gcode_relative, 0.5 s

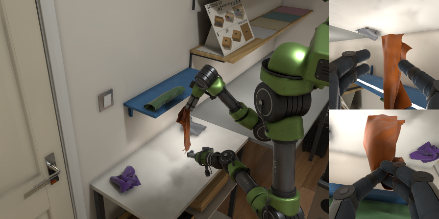R 574 -30 342, 35 9 -93, -38 93 -5, 0, tips 0 -5 146, 12 3 147, -12 2 148. L 471 27 164, 70 -58 -42, 64 77 0, 41, tips 0 29 145, 12 -28 147, -12 -29 147. Camera -189 1071 1093, 55 -67 -50, -76 -64 1

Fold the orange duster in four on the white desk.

T1 G91 G1 X0.0 Y0.0 Z0.0 A0.0 B0.0 C0.0 S0.1
